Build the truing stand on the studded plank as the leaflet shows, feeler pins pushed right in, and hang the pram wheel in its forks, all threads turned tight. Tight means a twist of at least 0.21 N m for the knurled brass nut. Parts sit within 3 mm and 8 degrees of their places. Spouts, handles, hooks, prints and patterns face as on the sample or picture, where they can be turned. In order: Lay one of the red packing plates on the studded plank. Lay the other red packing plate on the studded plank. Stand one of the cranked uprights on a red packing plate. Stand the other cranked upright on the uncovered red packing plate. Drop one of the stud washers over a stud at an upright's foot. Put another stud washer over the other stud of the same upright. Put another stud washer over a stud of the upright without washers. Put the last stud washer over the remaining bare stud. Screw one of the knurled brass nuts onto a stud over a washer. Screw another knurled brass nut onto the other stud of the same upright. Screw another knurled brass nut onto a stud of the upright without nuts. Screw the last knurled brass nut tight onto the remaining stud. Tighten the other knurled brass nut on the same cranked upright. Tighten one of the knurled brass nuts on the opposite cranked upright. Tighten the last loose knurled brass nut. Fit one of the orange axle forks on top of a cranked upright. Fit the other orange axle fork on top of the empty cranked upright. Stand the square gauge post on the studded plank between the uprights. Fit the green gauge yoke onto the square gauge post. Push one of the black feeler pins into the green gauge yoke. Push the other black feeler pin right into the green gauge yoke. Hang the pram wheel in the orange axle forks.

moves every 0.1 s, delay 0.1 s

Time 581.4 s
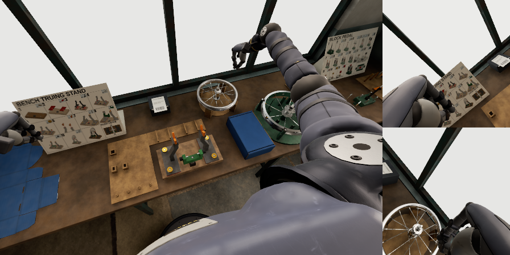C557 R556632428500600500440500580000t514536623i523546624m506548624r490542559l478541553e580582333 L397598307496598520519520404000t510454622i521453625m506456570r490460563l479460557e369564199 E473557

Rr500500501 Lm500500502r500500501l500500501 B500500445
R502500499 Lt502502501r500500502 B500500439
Lt502499500i500501500 B500500434
Li500502499m500500499r499500499l500500499 B500500429
L501499501m500500498 B500500424
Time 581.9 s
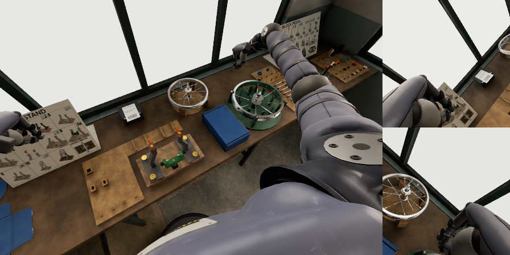C557 R557632427500600500440500580000t514536623i523546624m506548624r490541560l478540554e579582333 L397598307496598520519520404000t510455622i521451625m506456571r490460563l479460557e369565198 E473557

Lm500500498r500499498l500500498 B500500420
R501500500 Lm500500498 B500500418
Lt502499500r500499499 B500500417
B500500416
B500500415
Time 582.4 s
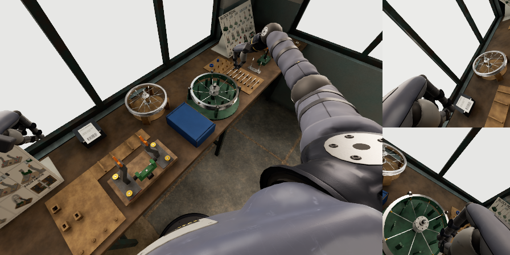C557 R557633427499600500440500580000t514537623i523546624m506548624r490541560l478540554e578582333 L397598307496598520519520404000t510455622i521452625m506456568r490459561l478460555e369565197 E473557

Lt502499500 B500500416
B500500419
B500500423
L500500499 B500500427
B500500431
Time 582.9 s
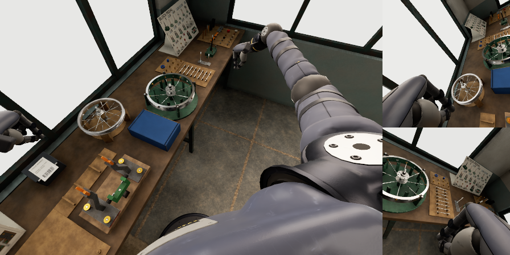C557 R557633427499600500440500580000t514537623i523546624m506548624r490541560l478540554e578582333 L397598307496598519519520404000t510454622i522451625m506456568r490459561l478460555e368565198 E473557

R499499499 B500500437
B500500443
R499500500 L499500499 B500500450
R499500500 B500500457
B500500466
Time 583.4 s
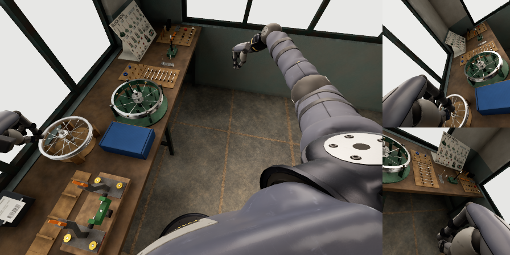C557 R557633427499600500440500580000t514537623i523546624m506548624r490541560l478540554e580582332 L397598307496598520519520404000t510454622i522451625m506456568r490459561l478460555e368565199 E473557

R498499500 L499500499 B500500475
B500500483
R497499500 L499500498 B500500492
B506500498
L499500499 B519500501
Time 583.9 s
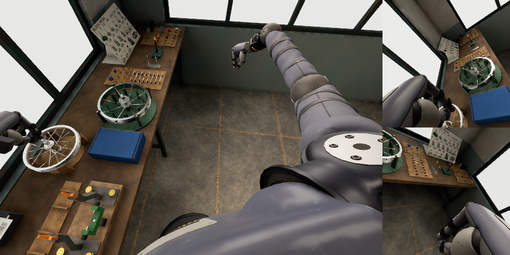C557 R556633428499600500440500580000t514537623i523546624m506548624r490541560l478540554e581582331 L397598307496598520519520404000t510454622i522451625m506456568r490459561l478460555e368565201 E473557

B534500501
R498504505 B546500500
B551500500
B548500500
B538500501
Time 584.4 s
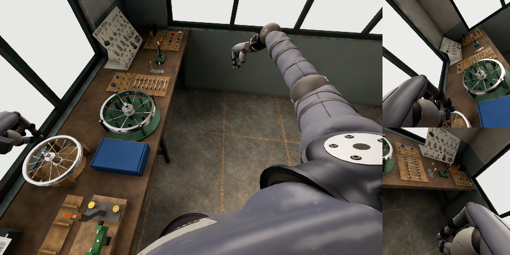C557 R556633427500600500440500580000t514537623i523546624m506548624r490541560l478540554e583582328 L397599306496598519520520404000t510454622i522451625m506456568r490459561l478460555e370564198 E473557

B523500501
B508500502
B499500506
B498500513
B499500522
